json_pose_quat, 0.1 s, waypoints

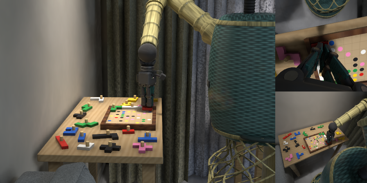R 458 -155 53, 0 0 -100, 46 89 0, 6. Camera 407 1597 502, 5 -97 -22, -100 -5 0
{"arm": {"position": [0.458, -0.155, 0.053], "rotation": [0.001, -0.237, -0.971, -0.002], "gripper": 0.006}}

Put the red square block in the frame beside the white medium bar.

{"arm": {"position": [0.458, -0.156, 0.050], "rotation": [0.000, -0.242, -0.970, -0.002], "gripper": 0.000}}
